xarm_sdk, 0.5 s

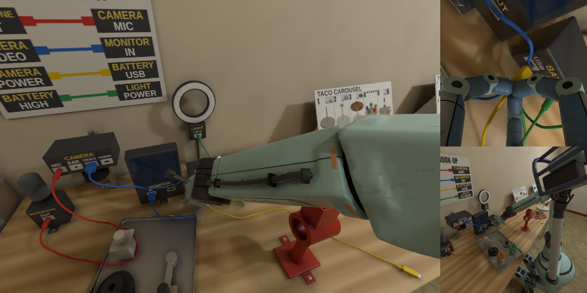R 500 120 52, 64 2 -77, 33 -90 26, 1, tips 0 -9 134, 5 3 131, -8 6 134. Base. Camera 106 182 486, 78 -26 -56, -32 -95 0
arm.set_servo_cartesian([499.8, 119.8, 52.0, 161.1, -36.0, 31.7])
arm.set_gripper_position(3)
arm.move_thumb(0.0, -8.8, 133.8)
arm.move_index(5.1, 3.1, 131.4)
arm.move_middle(-7.9, 6.3, 134.2)
base.move(0.0, 0.0, 0.0)

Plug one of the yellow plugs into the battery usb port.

arm.set_servo_cartesian([500.6, 108.6, 50.1, 161.6, -35.4, 30.7])
arm.set_gripper_position(0)
arm.move_thumb(0.0, -0.3, 127.8)
arm.move_index(-0.9, -0.9, 126.4)
arm.move_middle(1.1, -0.7, 126.1)
